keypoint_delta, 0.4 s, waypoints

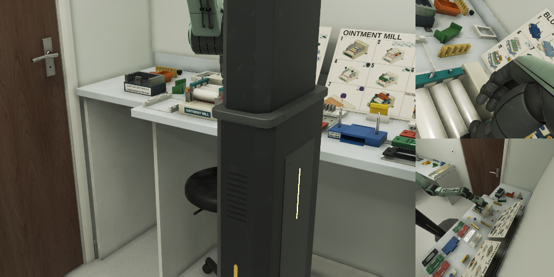R 64 401 1712, 0 100 2, 2 -2 100, 28, tips 23 36 148, 31 83 150, 8 83 149, -14 48 79. Base. Camera 533, 0 35 94, 100 1 0

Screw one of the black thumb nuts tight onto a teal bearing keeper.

R506503463503504520490491534t493492501r500500500 B500500499
